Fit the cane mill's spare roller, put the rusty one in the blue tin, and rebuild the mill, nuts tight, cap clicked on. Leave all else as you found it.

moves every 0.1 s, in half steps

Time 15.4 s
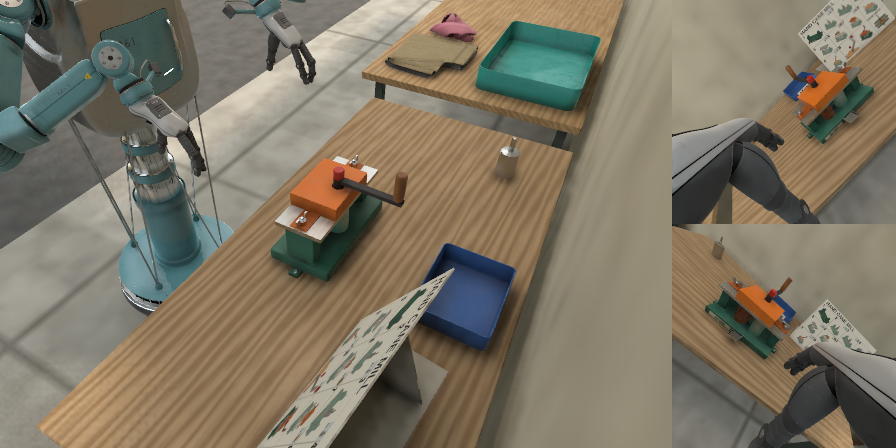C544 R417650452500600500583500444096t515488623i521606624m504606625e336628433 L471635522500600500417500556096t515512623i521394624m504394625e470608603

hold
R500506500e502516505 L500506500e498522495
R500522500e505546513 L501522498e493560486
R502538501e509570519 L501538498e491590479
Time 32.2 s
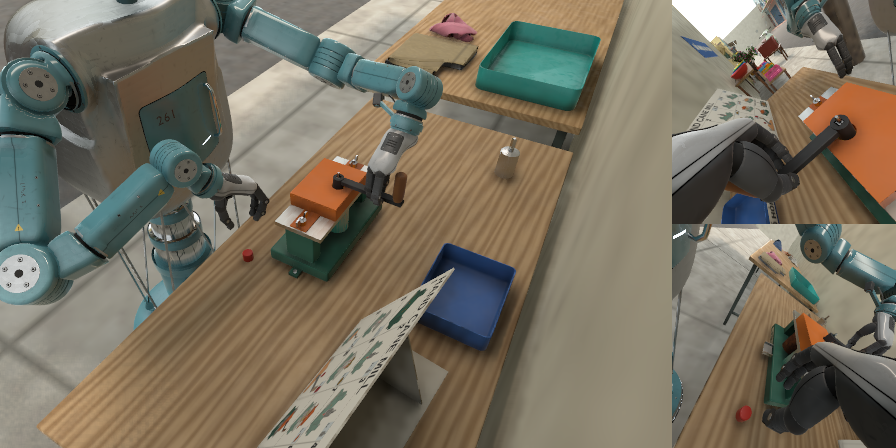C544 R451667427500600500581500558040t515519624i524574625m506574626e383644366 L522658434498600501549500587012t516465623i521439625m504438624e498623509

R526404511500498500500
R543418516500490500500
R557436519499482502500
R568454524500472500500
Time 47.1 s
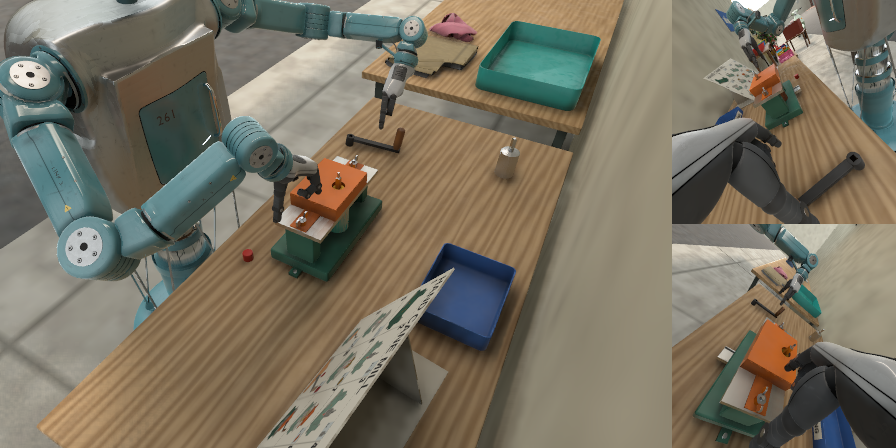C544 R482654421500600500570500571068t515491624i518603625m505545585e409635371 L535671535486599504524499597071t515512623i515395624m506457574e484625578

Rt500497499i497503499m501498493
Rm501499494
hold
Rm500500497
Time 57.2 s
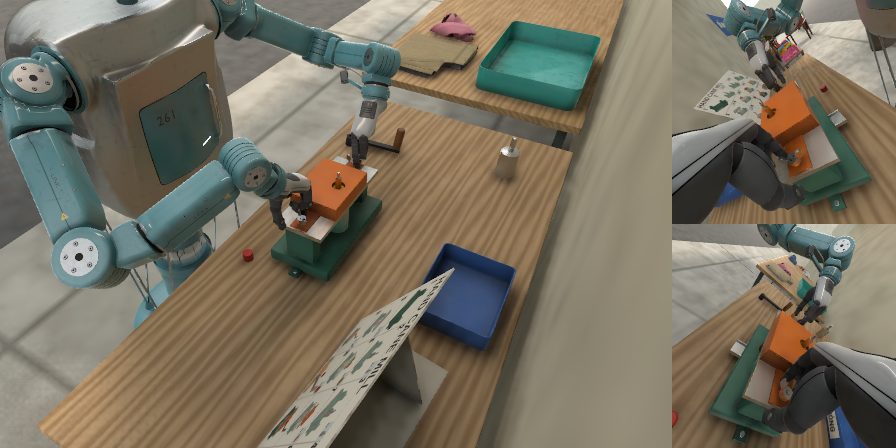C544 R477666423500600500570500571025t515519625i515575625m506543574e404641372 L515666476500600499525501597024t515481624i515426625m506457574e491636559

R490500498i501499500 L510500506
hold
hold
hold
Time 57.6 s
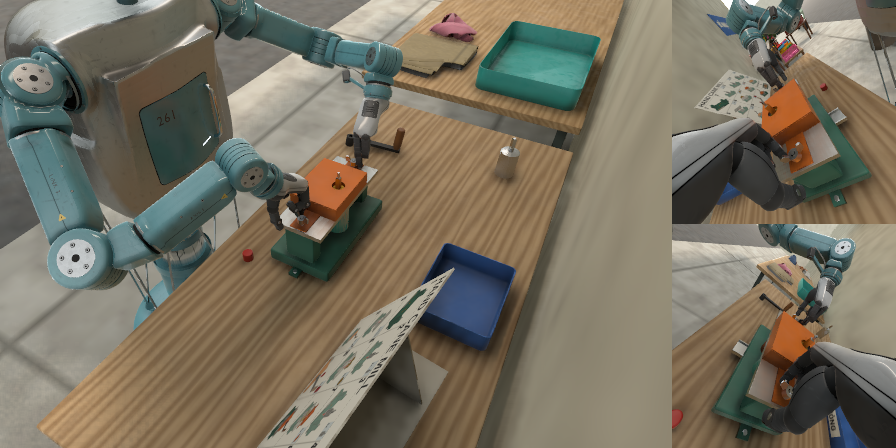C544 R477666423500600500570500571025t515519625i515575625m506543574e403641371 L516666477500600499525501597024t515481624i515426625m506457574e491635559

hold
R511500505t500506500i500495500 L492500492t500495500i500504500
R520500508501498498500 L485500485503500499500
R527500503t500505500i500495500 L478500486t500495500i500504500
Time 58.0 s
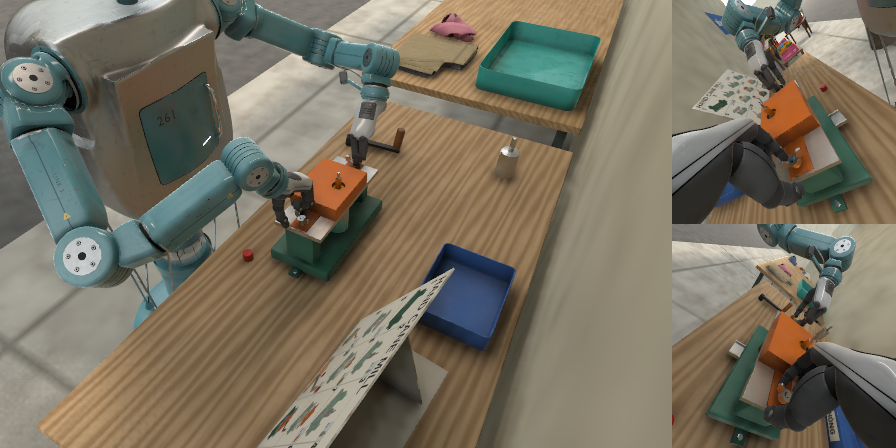C544 R479666424500600500570500572018t515524625i516570625m506543574e405641372 L514666475500600500525499597019t516477624i515429625m506457574e491636558

R526500496500500500500t500505500i500495500 L475500492t500496500i500504500
R519500497t500505500i500495500 L483502495t500496500i500504500
R508500501t500505500i500495500 L493502495t500496500i500504500
Rt500505500i500495500 Lt500496500i500504500
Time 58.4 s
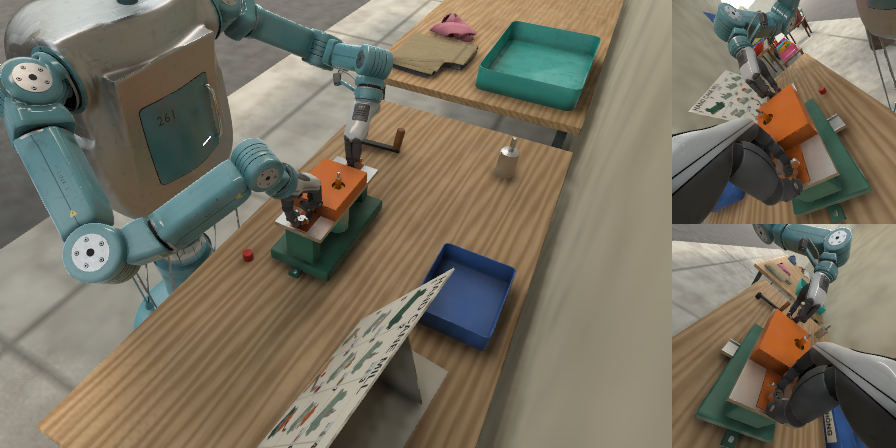C544 R483666423500600500570500572011t516529625i516565626m506543574e408640374 L511666474500600500525499597013t516473624i515433625m506457574e491636558

Rt500505500i500495500 Lt500496500i500504500
Rt499505500i500494500 Lt499496500i500504500
Rt499500500i500494500 Lt499496500i500504500
Rt500505498i500496498 Lt499496500i500505500
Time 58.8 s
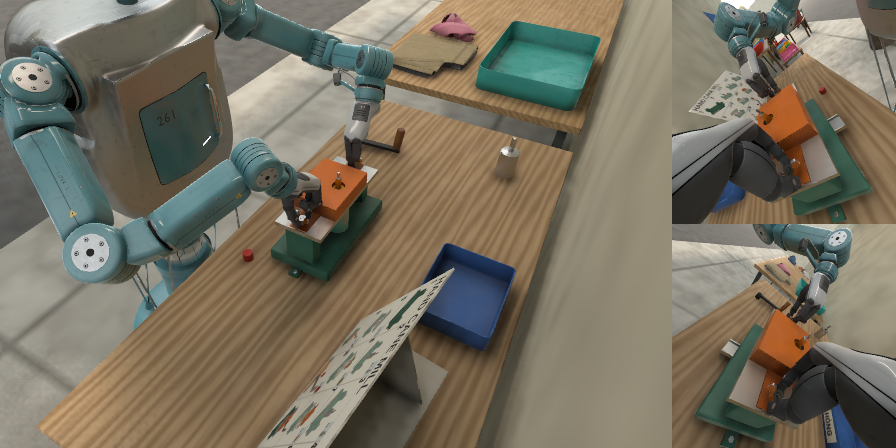C544 R483666424500600500570500572006t515530625i515560626m506543574e408640373 L511666474500600500525499597006t515468625i515437626m506457574e491636558

Rt501510497i501492497m500500498 Lt500499500i500501500
Rt502516495i502489495m500500497 Lt501495498i501505498
Ri502488496m500500497 L500500500t501490497i501509497m500500497
Ri502488496m500500497 Lt501487496i501512496
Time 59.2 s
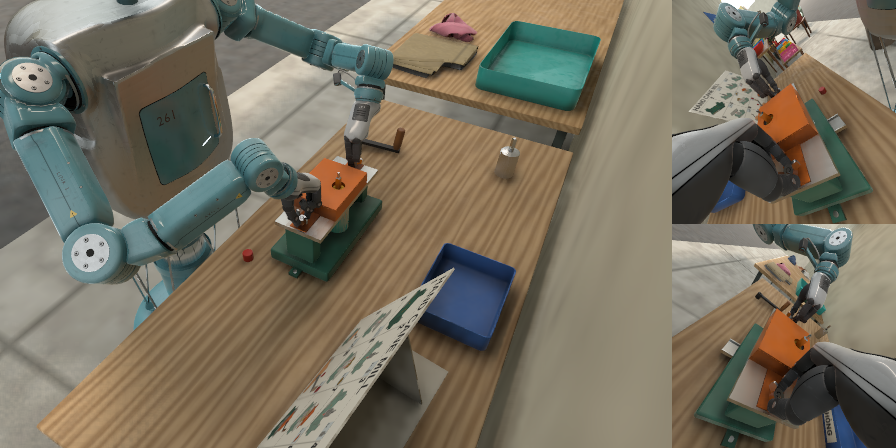C544 R483666423500600500570500572004t516533624i516560625m507544571e408640373 L511666474500600500525499597004t515467624i516439625m506456572e491636558

Rm500500497 Lm500500497
Rm500500497 Lt502487496i502511496m500500497
L500498500m500500497
R500496500m500500497 L500496500m500500497
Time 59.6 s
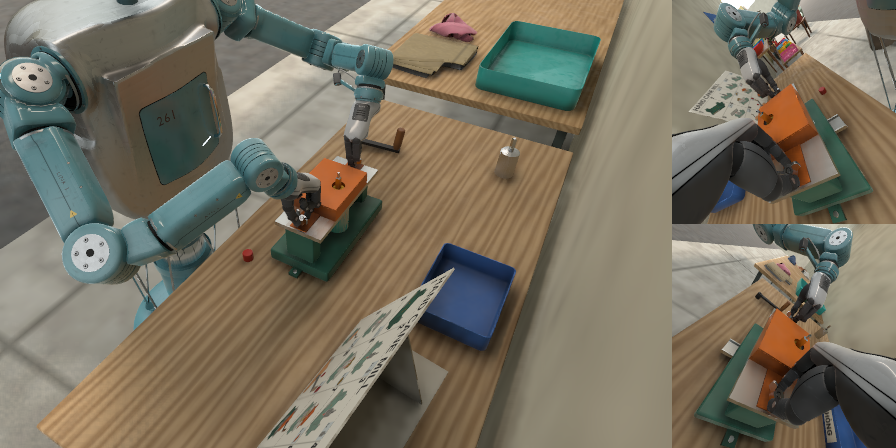C544 R483666423500600500570500572004t516533624i516560625m507544568e408640373 L511666474500600500525499597003t515466624i516439625m506456569e491636558

R500492500 L500492500m500500497
R502490501m500500497 L500490500
R502488501 L500490500m500500497
R500486500t500513496i502487496m500500497 L500488500
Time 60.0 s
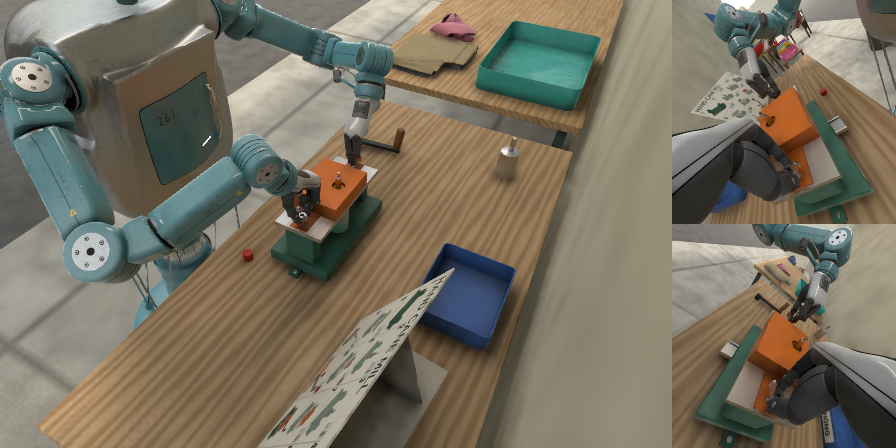C544 R483664423500600500570500572004t516533624i516560625m507544565e408639373 L511664474500600500525499597003t515466624i516439625m506456566e491636558

R499484502 L500484500m500500497
R500484500 L500482500
R500490500 L500488500
R500496500 Lm500499499
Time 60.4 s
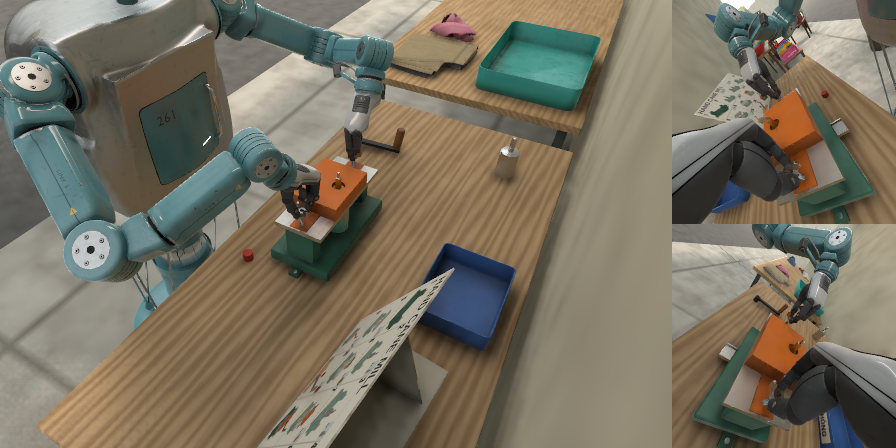C544 R483661424500600500570500572004t516533624i516560625m507544563e409638373 L511661474500600500525499597003t515466624i516439625m506456563e492635557

hold
hold
R474488489 L504488528
R445478477 L507478557
R422486469 L507486583
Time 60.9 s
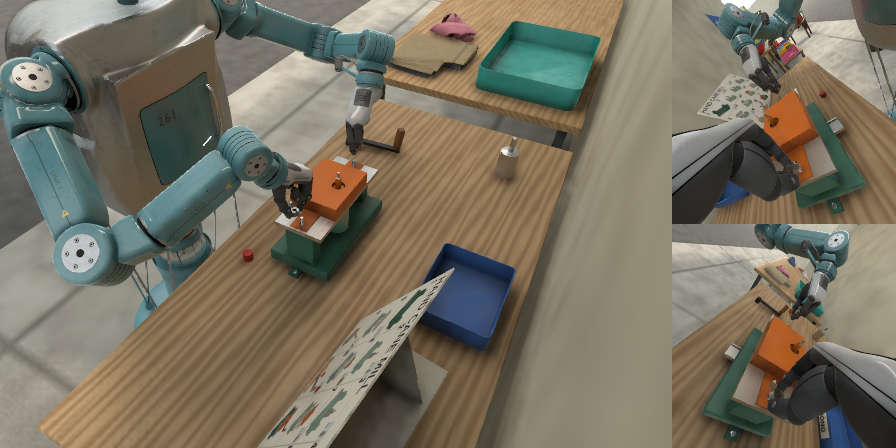C544 R477658421500600500570500572004t516533624i516560625m507544563e405638370 L512658480500600500525500597004t515466624i516439625m506455563e491632562

R411504465e412494457 L507504592
R415524465 L508526586
R428538470 L506544570
R452556480 L505558545
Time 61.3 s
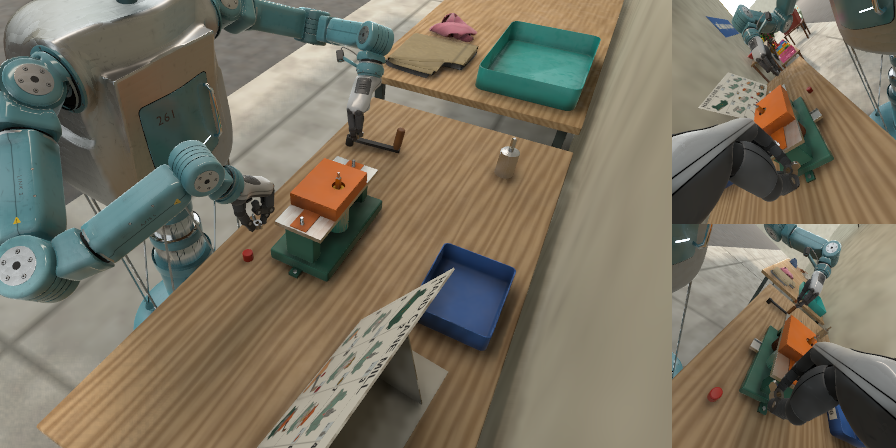C544 R459662414500600500570500572004t516533624i516560625m507544563e385637362 L513663497501600500525500597004t515466624i516439625m506455563e483627578

R474568489 L503566523
R489574495 L502572510
R496574498 L501574503
R500574500 L500574500
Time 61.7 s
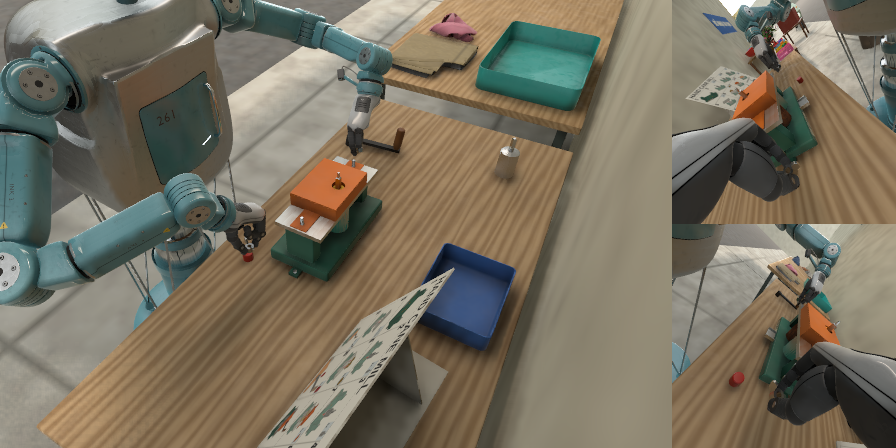C544 R456678413500600500570500572004t516533624i516560625m507544563e377641364 L514678501500600500525500597004t515466624i516439625m506455563e480631579

R500574500 L498572499
R500566500 L500564500
R500556500 L500554500
R500542500 L500540500t503487496i501511497
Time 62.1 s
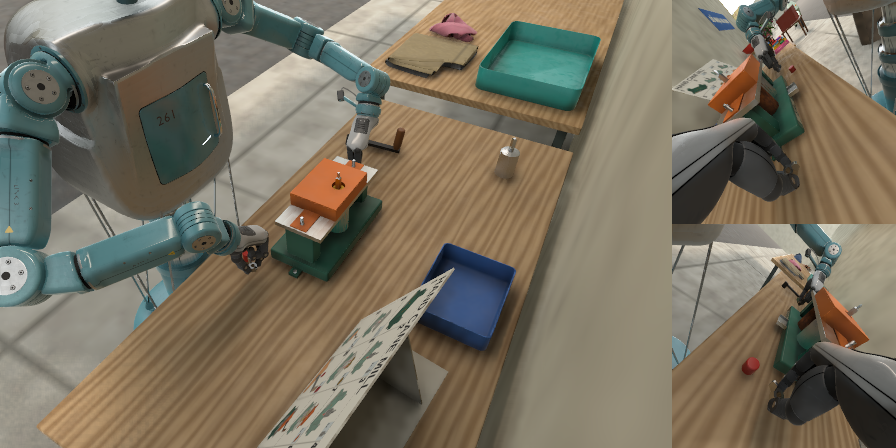C544 R456692413500600500570500572004t516533624i516560625m507544563e375646367 L514692501500600500525500597004t515466624i516439625m506455563e478637577

R500528500 L500526500
R500520500 L500518500
R500516500 L500516500
R500508500 L500510500
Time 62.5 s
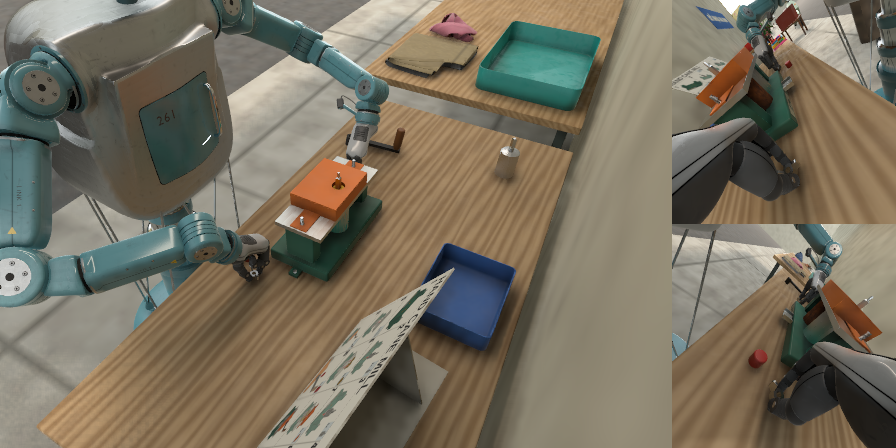C544 R456697413500600500570500572004t516533624i516560625m507544563e374648368 L514697501500600500525500597003t515466624i515439625m506455563e477639576

R500502500
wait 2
R500504500t500507498i501493498 Lt501494498i501506498
Rt500501500i500500501 L500504500t500499500i500500501
Rt500499500i500501500 Lt500501500i500499500
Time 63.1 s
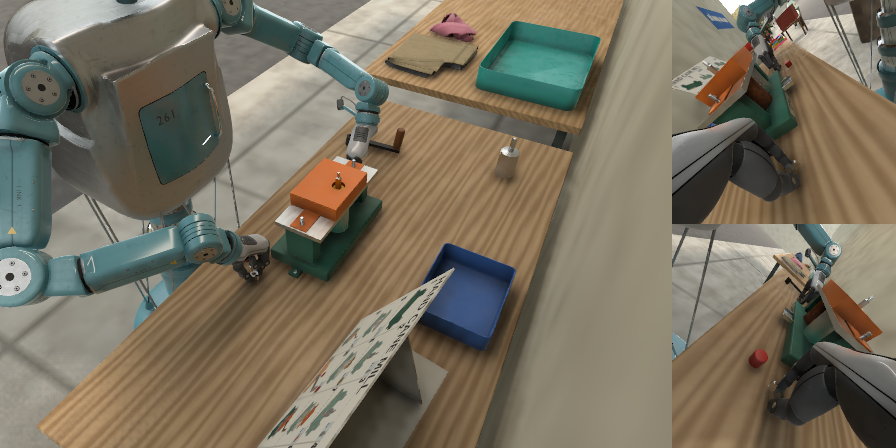C544 R456697413500600500570500572004t516533624i516560625m507544563e374648368 L514697501500600500525500597004t515467624i515439625m506455562e477639576

Rt500499500i500502500 Lt500501500i500498500
Rt500499500i500503500 Lt501501500i500497500
Rt500498500i499504500 Lt500502500i499496500
Rt499491500i499511500m500501503 Lt500510500i499489500m500501504
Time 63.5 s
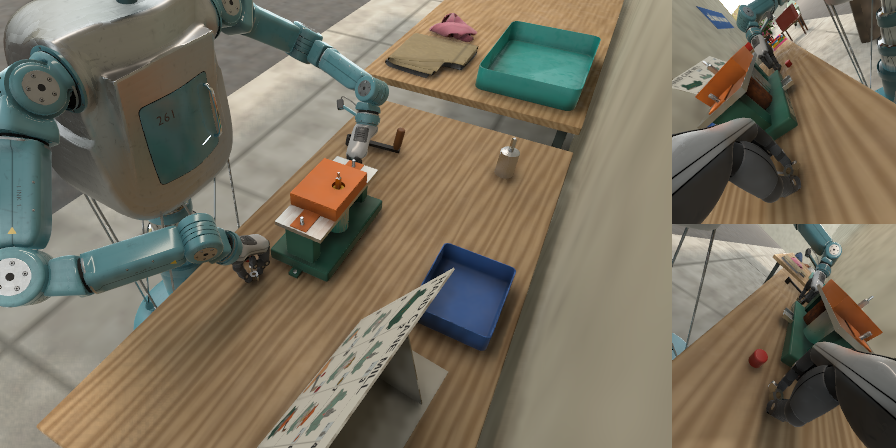C544 R456697413500600500570500572007t516530625i516562625m507544563e374648368 L514697501500600500525500597007t515469624i516437625m506455562e477639576

Rt499484499i499517499m500499504 Lt500516500i499483500
Rt500483499i500517499m500499508 L500502500t500517500i500483500m500501508
R500496500t500486499i500513499m499499507 L500496500t500514499i500487500m500501507
R500468500m499500506 L500468500t500507499m500500506
